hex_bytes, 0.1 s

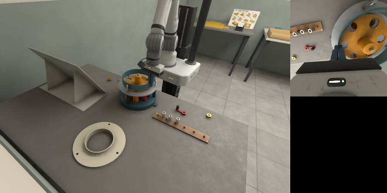R 52 431 643, -1 100 1, -80 -1 59, 3. Base. Camera 578, 3 63 77, 100 -5 0

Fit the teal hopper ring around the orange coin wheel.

8017FE834800800800FEE800800800
